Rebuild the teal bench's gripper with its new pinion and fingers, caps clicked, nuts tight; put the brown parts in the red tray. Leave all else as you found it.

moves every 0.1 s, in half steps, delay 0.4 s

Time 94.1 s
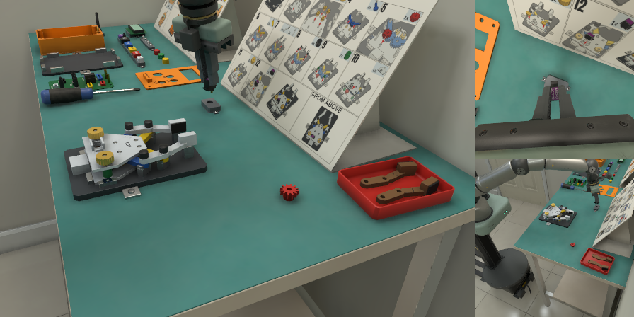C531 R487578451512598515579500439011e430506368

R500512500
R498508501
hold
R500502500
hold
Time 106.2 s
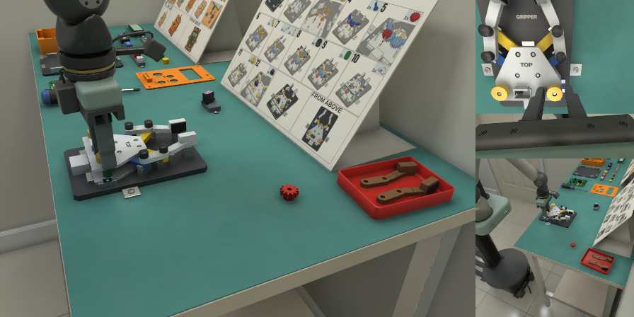C531 R453581380501600500542500409031e405460334

R500500500500608500500
R500500500500608500500
R500502500500608500500
R500502500500608500500
R500500500500608500500
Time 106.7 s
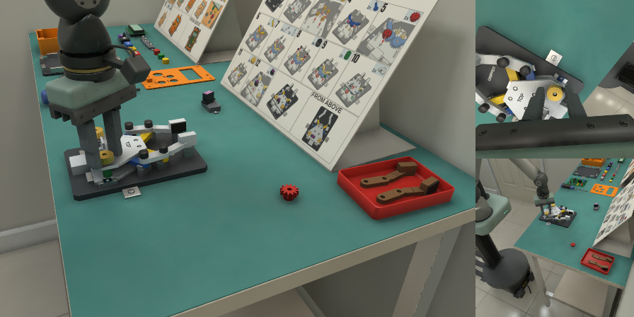C531 R453581380500600500443500418031e400461340

R500500500500608500500
R500500500500608500500
R500500500499608498500
R500500500499602498500e471514532
R500500500500562500500
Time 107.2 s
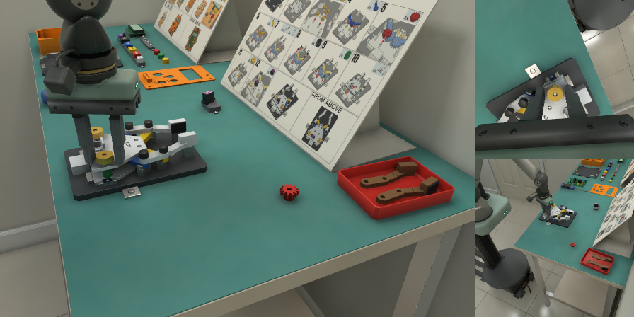C531 R453581380500600500400500507031e395462346

R498500501500520500500
R500500500
R500500500500500500500
R500500500500500500469
hold
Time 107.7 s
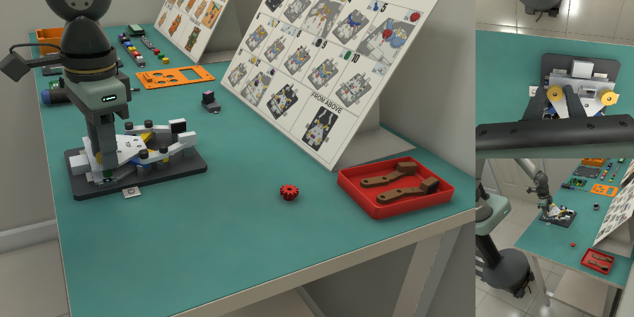C531 R453581380500600500441500581031e389465353

hold
hold
R500500500500492500500
R500500500500454500500
R500500500500412500500
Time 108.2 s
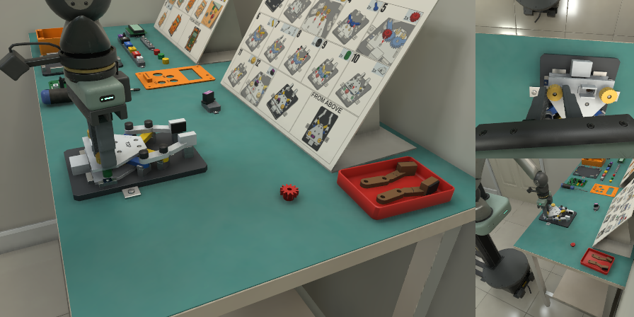C531 R453581380500600500444500583023e389465353

R500500500500394500500
R500500500500392500500
R500500500500392500500
R500500500500392500500
R500500500500392500500
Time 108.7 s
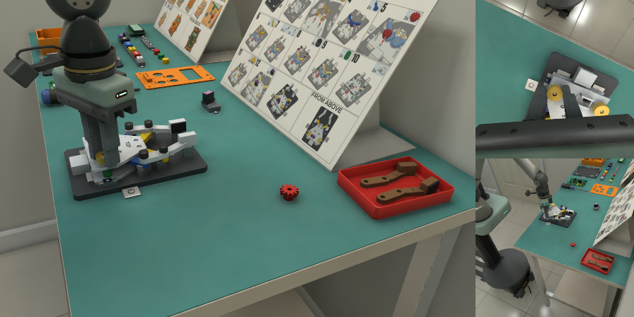C531 R453581380500600500419500559023e391463350

R500500500500392500500
R500500500500392500500
R500500500500392500500
R500500500500392500500
R500500500500390500500
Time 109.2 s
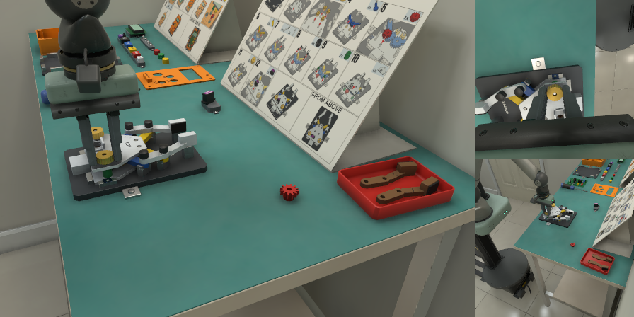C531 R453581380500600500413500451023e397461344

R500500500500390500500
R500500500500392500500
R500500500500392500500
R500500500500392500500
R500500500500392500500
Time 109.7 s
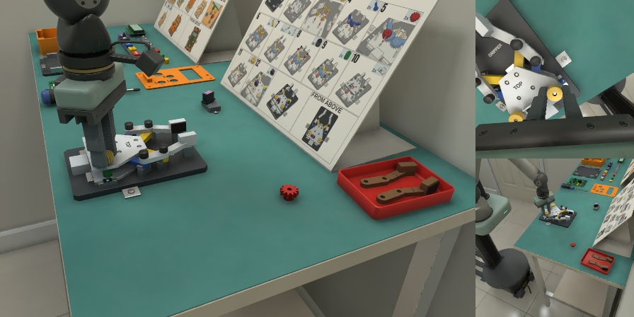C531 R453581380501600500487500401023e402460338

R500500500500392500500
R500500500500392500500
R500500500500392500500
R500500500500390500500
R500500500500390500500
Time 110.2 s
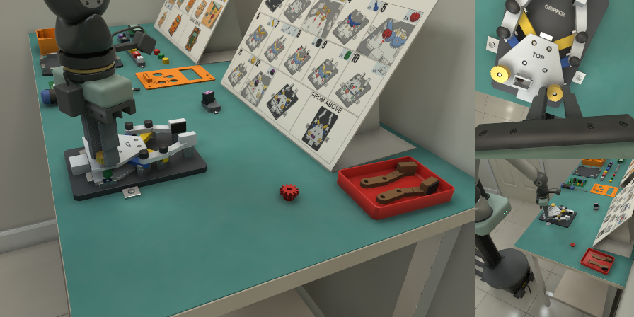C531 R453581380500600500585500447023e407460333

R500500500500392500500
R500500500500392500500
R500500500500392500500
R500500500500392500500
R500500500500392500500e516506486
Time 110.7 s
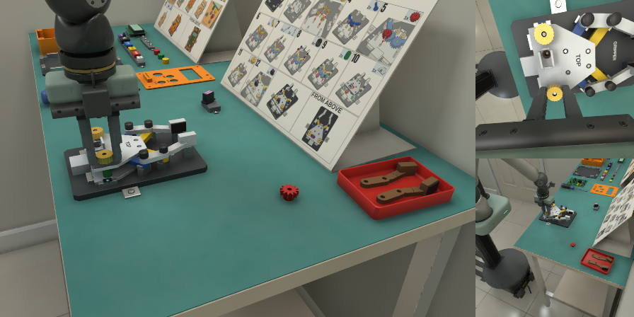C531 R453581380500600500589500546023e412461327

R500500500500392500500
R500500500500392500500
R500500500500390500500
R500500500500392500500
R500502500500400500500
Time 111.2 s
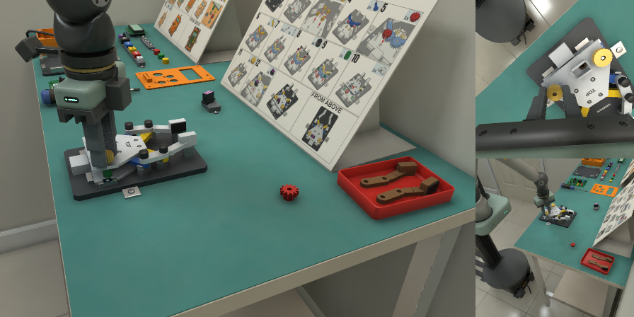C531 R453581380500600500516500599023e417462323

R500500500500438500500e524510480
R500500500500478500500
hold
hold
R500500500500500500510
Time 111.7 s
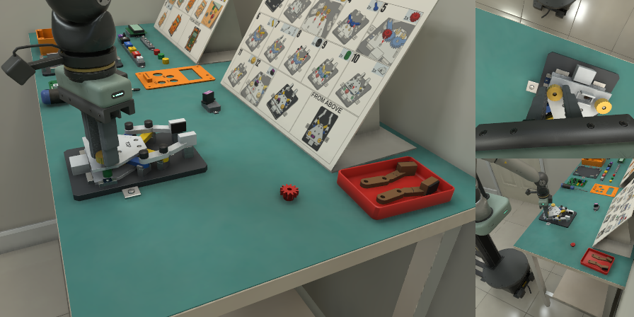C531 R453581380500600500421500562023e424465317

R500500500500500500508
R500500500500508500500
R500502500500546500500
R500502500500588500500
R500500500500606500500
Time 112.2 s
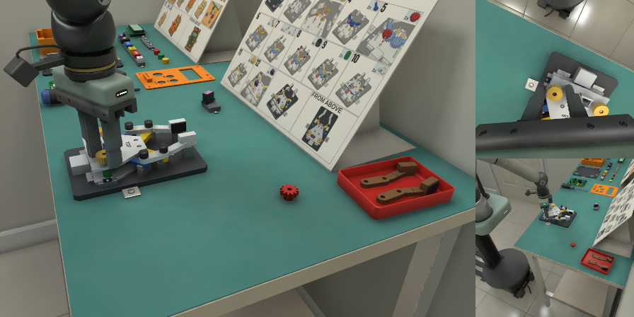C531 R453581380500600500419500558033e425465315

R500498500500608500500
R500500500500608500500
R500500500500608500500
R500500500500608500500
R500500500500608500500
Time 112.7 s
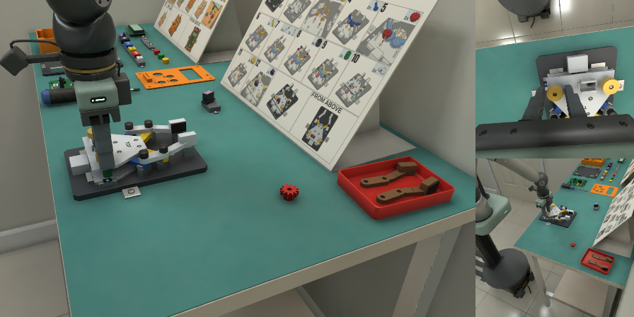C531 R453581380500600500461500592031e422464319

R500500500500608500500
R500500500498608501500
R500500500498608501500
R500500500500610500500
R500500500500610500500
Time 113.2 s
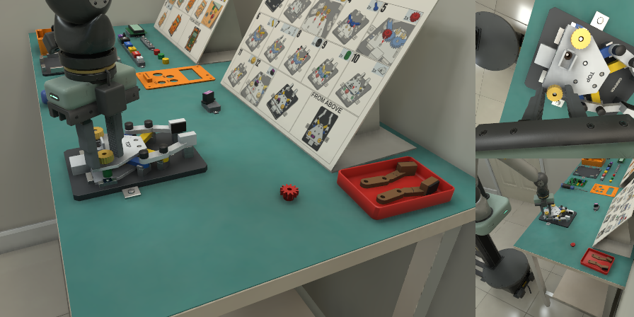C531 R453581380499600501560500580031e415461324

R500500500500608500500
R500500500500608500500
R500500500500608500500
R500500500498608501500
R500500500500608500500
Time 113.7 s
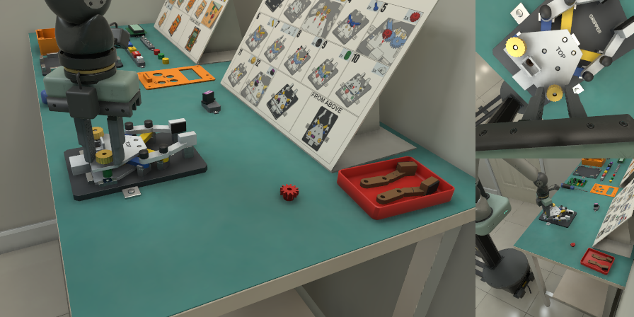C531 R453581380500600501598500479031e410460330

R500500500500608500500
R500500500500608500500
R500502500500608500500
R500500500500608500500
R500500500500608500500
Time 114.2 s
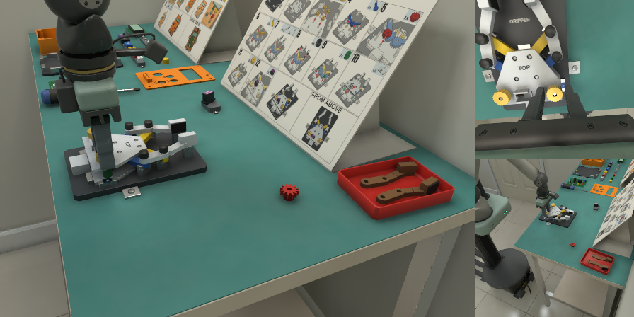C531 R453581380500600500532500405031e405460335

R500500500500608500500
R500500500500608500500
R500500500500610500500
R500500500500610500500
R500500500500608500500
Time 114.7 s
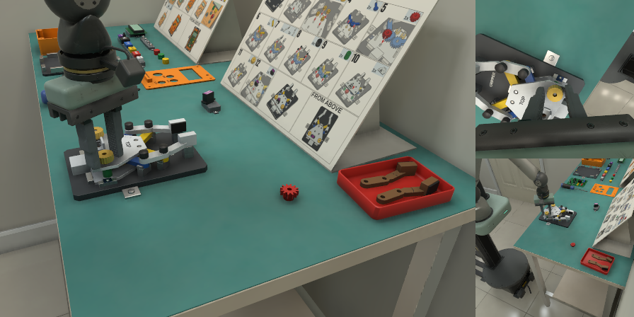C531 R453581380500600500435500424031e400461340

R500500500500608500500
R500500500500608500500
R500502500500608500500
R500502500500600500500e471514536
R500500500500562500500
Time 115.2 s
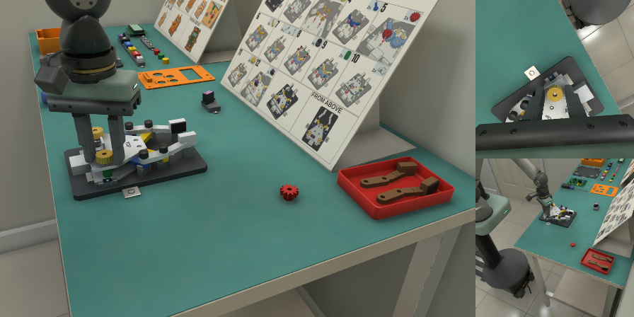C531 R453581380500600500402500518031e395462345

hold
R500500500500502500500
hold
R500500500500500500469
hold
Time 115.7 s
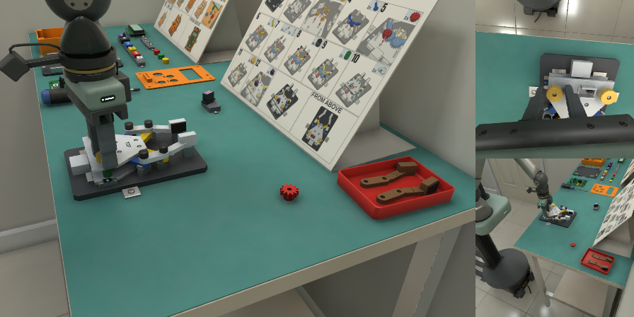C531 R453581380500600500444500583031e389465353

hold
hold
R500500500500492500500
R500500500500454500500
R500500500500412500500
R500500500500394500500
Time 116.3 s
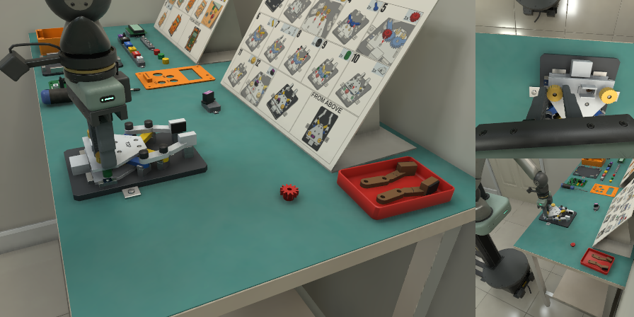C531 R453581380500600500444500583023e389465353

R500500500500392500500
R500500500500392500500
R500500500500392500500
R500500500500392500500
R500500500500392500500
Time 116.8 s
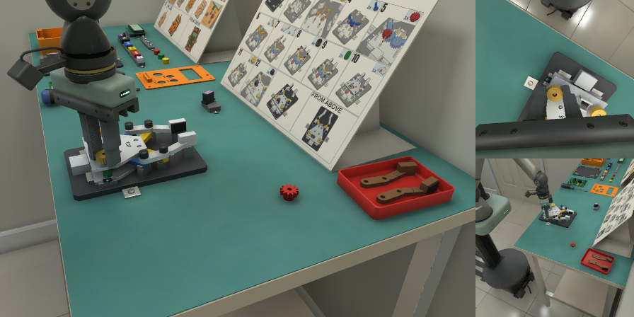C531 R453581380500600500409500541023e392463349

R500500500500392500500
R500500500500392500500
R500500500500390500500
R500500500500390500500
R500500500500392500500
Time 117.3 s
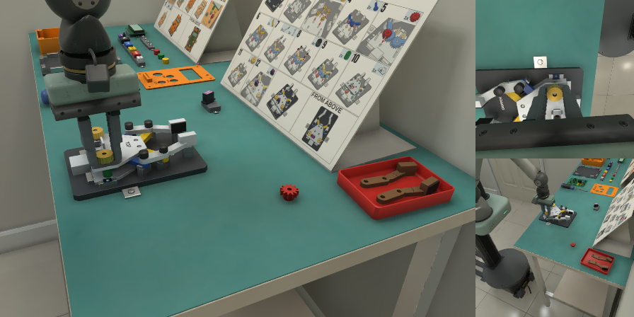C531 R453581380500600500418500443023e398461343

R500500500500392500500
R500500500500392500500
R500500500500392500500
R500500500500392500500
R500500500500392500500
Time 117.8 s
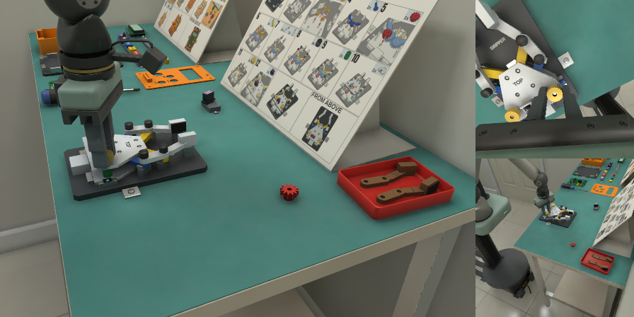C531 R453581380500600500508500400023e403460337

R500500500500392500500
R500500500500392500500
R500500500500392500500
R500500500500392500500
R500500500500390500500
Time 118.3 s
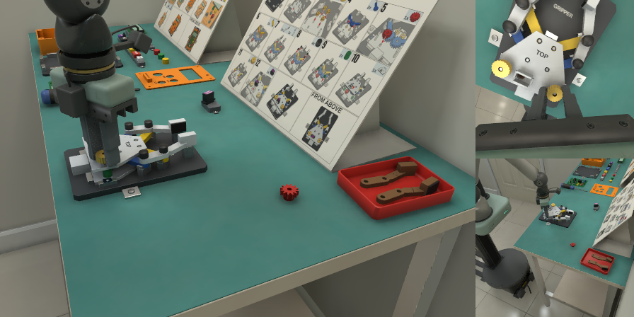C531 R453581380500600500590500456023e408460332

R500500500500390500500
R500500500500392500500
R500500500500392500500
R500500500500392500500e517506485
R500500500500392500500
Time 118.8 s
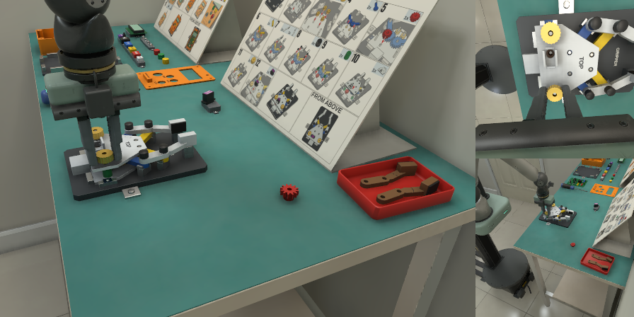C531 R453581380500600500584500555023e413461327

R500500500500392500500
R500500500500392500500
R500500500500390500500
R500500500500398500500
R500500500500438500500
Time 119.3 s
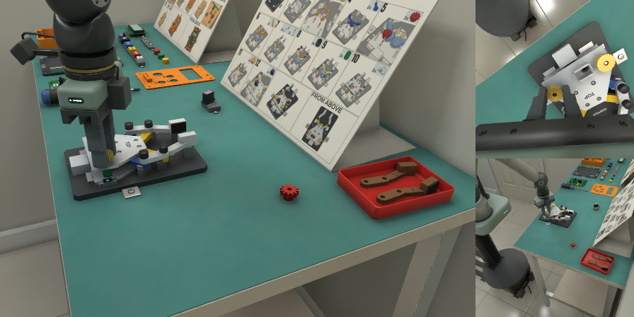C531 R453581380500600500496500600023e418462322

Re511506490
hold
R500500500500500500500
R500500500500500500510
R500500500500500500508
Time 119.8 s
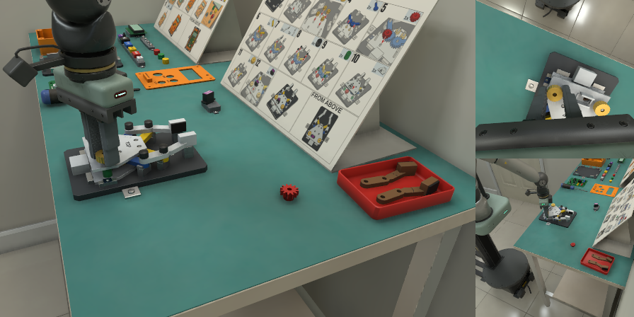C531 R453581380500600500420500560023e425465316

hold
hold
R500500500500508500500
R500500500500546500500
R500500500500586500500
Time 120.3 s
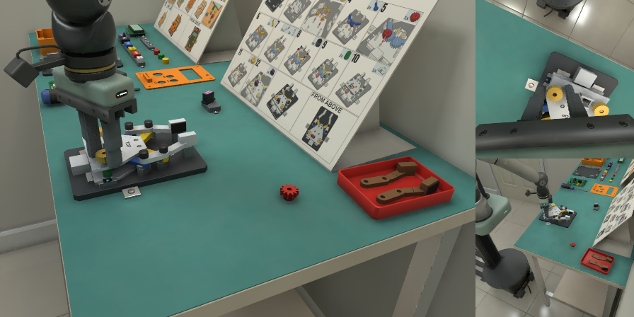C531 R453581380500600500419500559032e425465315

R500500500500604500500
R500500500500608500500
R500500500500610500500
R500500500500610500500
R500500500498608501500
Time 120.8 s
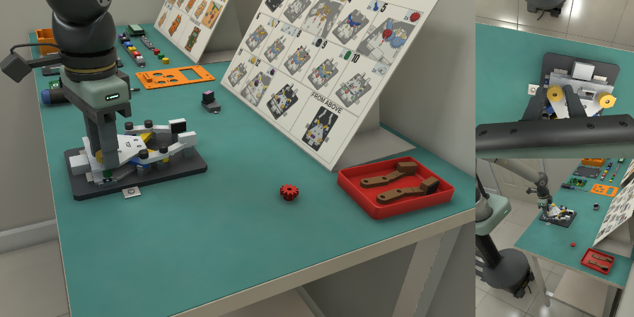C531 R453581380500600500435500576031e423464317

R500500500498608501500
R500500500499608498500
R500500500499608498500
R500500500500608500500
R500500500500608500500
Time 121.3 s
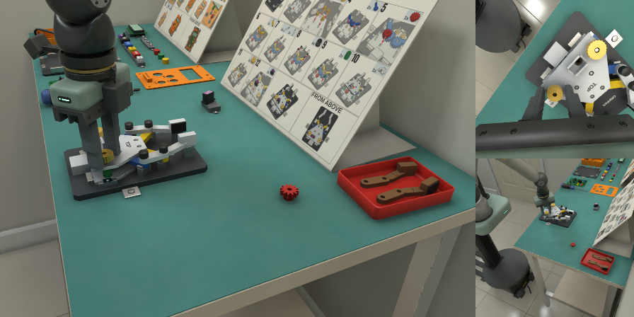C531 R453581380499600500542500591031e417462323

R500500500500608500500
R500500500500608500500
R500500500500608500500
R500500500500608500500
R500500500500608500500
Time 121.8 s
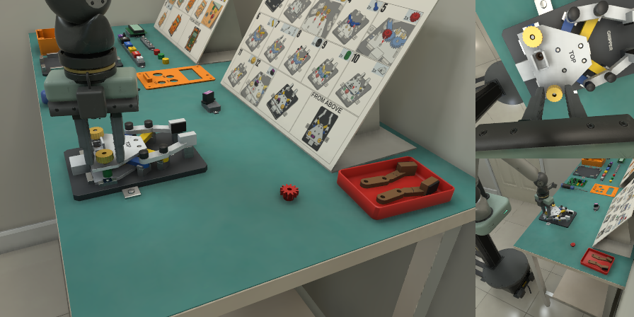C531 R453581380500600500599500510031e411461329

R500500500500608500500
R500500500500608500500
R500500500500608500500
R500500500500610500500
R500500500500610500500
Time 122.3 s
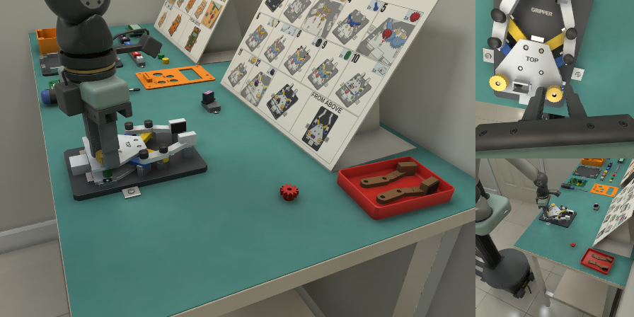C531 R453581380500600500560500420031e406460334

R500500500500608500500
R500500500500608500500
R500500500500608500500
R500502500500608500500
R500502500500608500500
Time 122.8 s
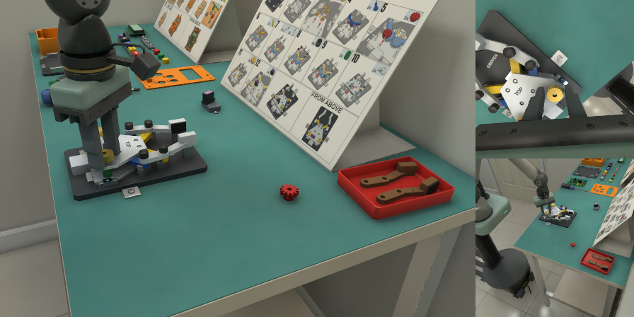C531 R453581380500600500461500408031e401460339

R500500500500608500500
R500500500500608500500
R500500500500608500500
R500500500499608498500
R500500500499602498500e468514535
